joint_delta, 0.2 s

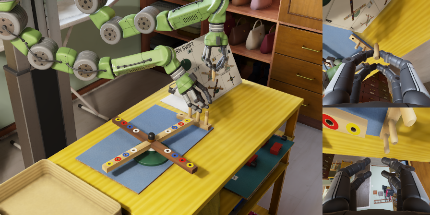R joints -42 41 20 44 140 75 95, 683 241 135, 67 21 -71, -30 95 -1, 24, tips 18 -20 146, 18 20 147, -18 20 147, -18 -20 146. L joints 23 38 63 14 67 -142 -97, 631 376 236, 15 -14 -98, 69 72 0, 7, tips 18 12 146, 18 -11 146, -18 -3 145, -18 6 145. Torso joints 709. Base. Camera 1480 -918 987, -56 64 -53, 75 67 1

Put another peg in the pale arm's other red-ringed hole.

R498561442443562412492501t500500500i500500500m500500500r500500500 L500499502499501499501493t500475486i500537477m500535474r500465475 B500500500
